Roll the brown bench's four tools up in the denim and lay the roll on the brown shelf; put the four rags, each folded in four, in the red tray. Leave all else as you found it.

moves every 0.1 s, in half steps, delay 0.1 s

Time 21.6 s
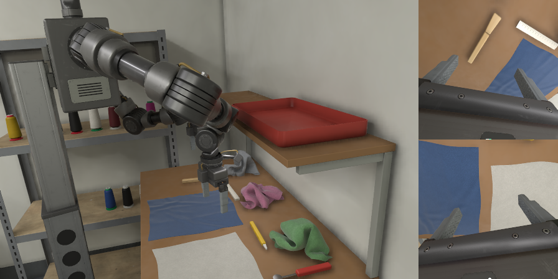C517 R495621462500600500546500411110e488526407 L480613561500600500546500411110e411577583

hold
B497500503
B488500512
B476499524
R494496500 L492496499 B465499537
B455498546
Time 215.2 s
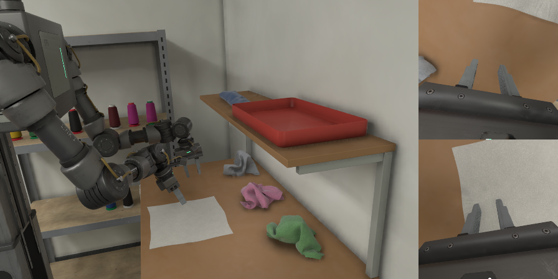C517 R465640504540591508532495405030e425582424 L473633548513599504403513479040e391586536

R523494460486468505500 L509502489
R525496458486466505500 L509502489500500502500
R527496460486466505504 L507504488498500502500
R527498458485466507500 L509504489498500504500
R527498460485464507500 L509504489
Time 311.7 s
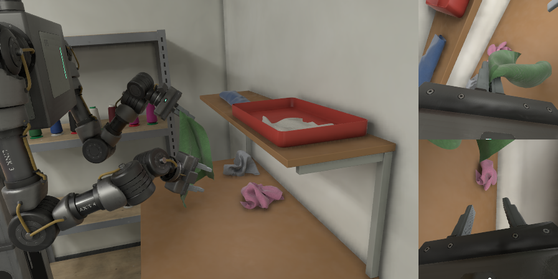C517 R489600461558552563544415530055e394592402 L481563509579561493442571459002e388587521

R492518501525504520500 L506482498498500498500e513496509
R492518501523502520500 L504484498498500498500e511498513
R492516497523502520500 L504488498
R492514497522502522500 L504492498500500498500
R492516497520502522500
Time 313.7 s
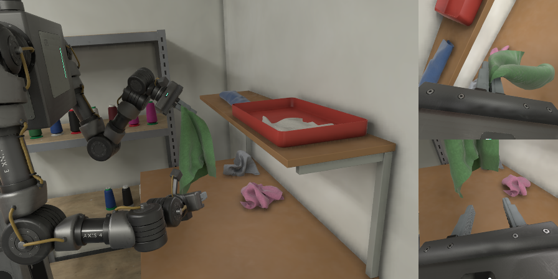C517 R480613459529531591595477478055e401590388 L483558508580559493444571458002e392585523

R496500500505500510500
hold
hold
R500500500
hold
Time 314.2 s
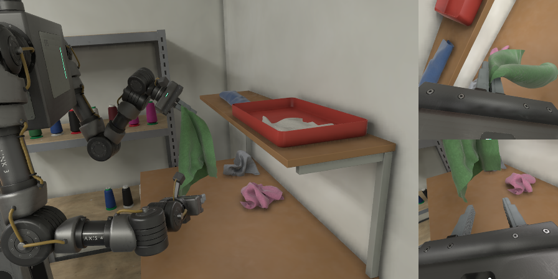C517 R479613459526529592596486477055e401589386 L483558508580559493444571458002e392585522

hold
hold
hold
hold
hold
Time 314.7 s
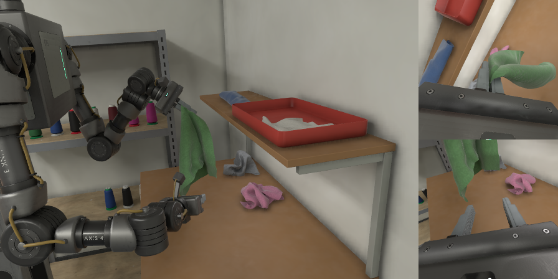C517 R479613459526529592596486477055e401589386 L483558508580559493444571458002e392585522

hold
hold
hold
hold
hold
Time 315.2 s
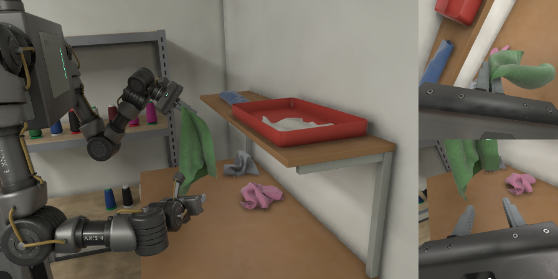C517 R479613459526529592596486477055e401589386 L483558508580559493444571458002e392585522

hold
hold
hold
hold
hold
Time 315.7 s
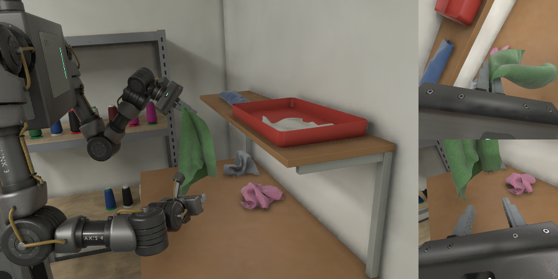C517 R479613459526529592596486477055e401589386 L483558508580559492444571458002e392585522

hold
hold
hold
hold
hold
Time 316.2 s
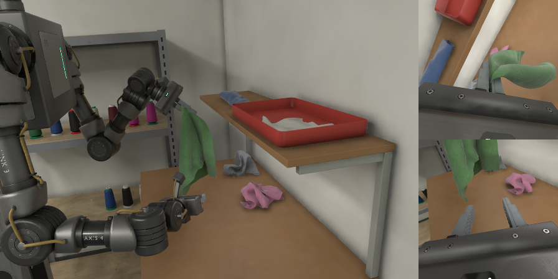C517 R479613459526529592596486477055e401589386 L483558508580559492444571458002e392585522

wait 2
R513488507500494500500e529490484
R529478516498488502496e564482475
R544468525498482506500e596474479
R549468536497478508494e611464486
R551468542496478506500e617454489
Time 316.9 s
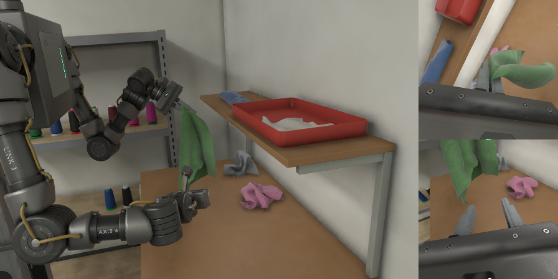C517 R484609462519530594598488484051e413586383 L482558508580559493444572459002e392585522

R543474543496480506500e607450496
R535478543498484506500e589456513
R529482544498486504500e577460522
R521490546498488504500e562466525
R516496547498490502500
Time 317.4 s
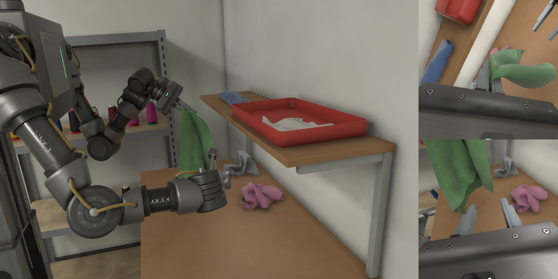C517 R495603474501532595600493501048e438575384 L483558508580559493444571458002e392585523

R510504551498492502500
R506510555
R500518558500496502500
R497522560
R496522550
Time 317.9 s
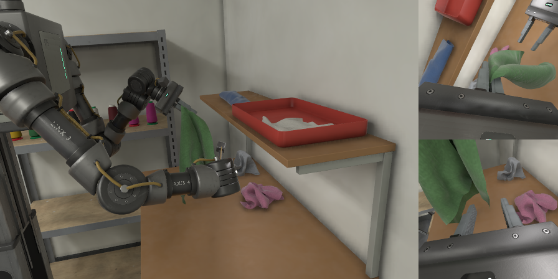C517 R497604487495533594600495508048e448570395 L483558508580559493444571458002e392585523

R495518536
R496510520
hold
hold
hold
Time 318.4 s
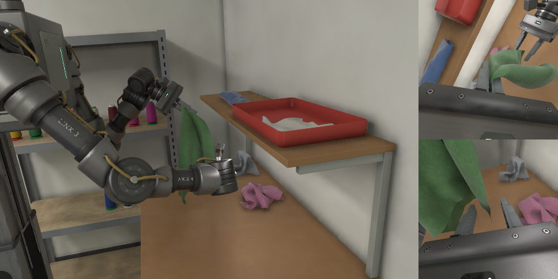C517 R497608496494533594600495508048e449570402 L483558508580559492444571458002e392585523

hold
hold
hold
R498500500500498500483
R498500500498498500468
R500500502
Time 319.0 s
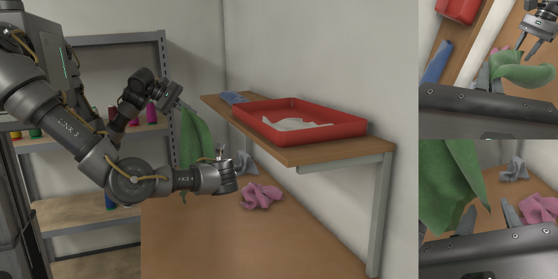C517 R496608495493533594599495509048e449570402 L483558508580559492444571458002e392585523

R500500502500500500460
R500500502500500502469
R500498502
hold
hold
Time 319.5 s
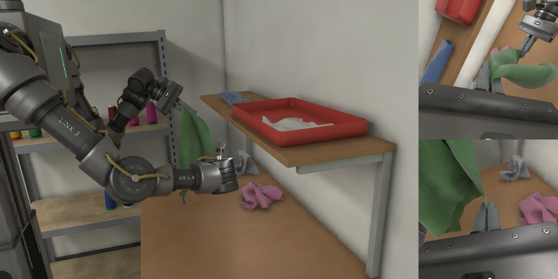C517 R496608496493534594600496509002e450569402 L483558508580559492444571458002e392585523

hold
R500500500
hold
hold
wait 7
Re507494483
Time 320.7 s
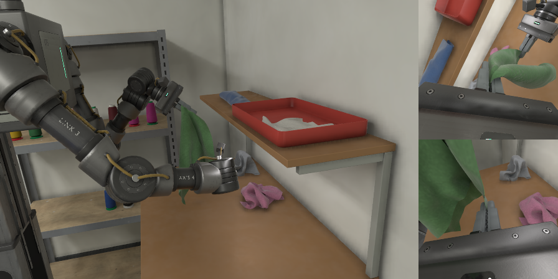C517 R497608496493534594599496509002e450569402 L483558508580559492444571458002e392585523

Re514486469
Re519480463
R500500500e519478465
Re521476467
Re520474469
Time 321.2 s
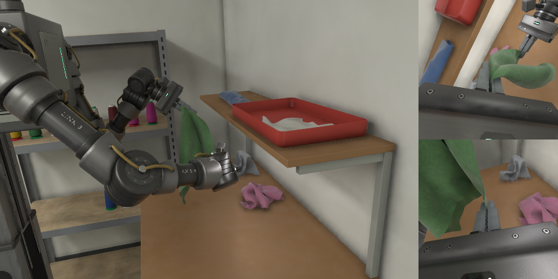C517 R497608496493534594600496509002e453565396 L483558508580559493444571459002e392585522

Re522472474
Re522470478
Re524468480
Re523466484
Re523466488
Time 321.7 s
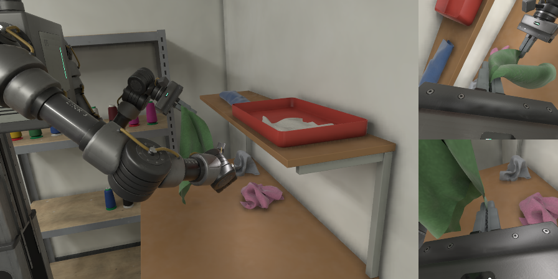C517 R497608496493534594599496509002e460558389 L483558508580559493444571458002e392585522

Re523466492
Re522466496
Re524466500
Re524466504
Re521468508
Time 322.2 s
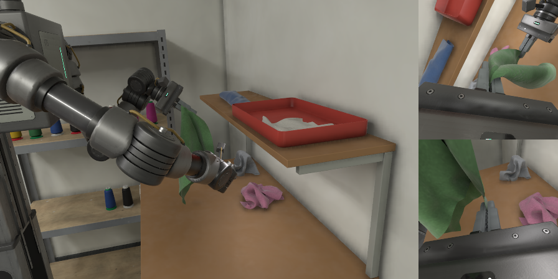C517 R497608496493534594599496509002e466549388 L483558508580559492444571459002e392585523

Re521468512
R498500500500500498500e519470513
R496500500497502492500e514476505 L500500502504502500500
R494498502493502483500 L500500504508506501500
R490496501490504475500 L500500506514510501500e502500502
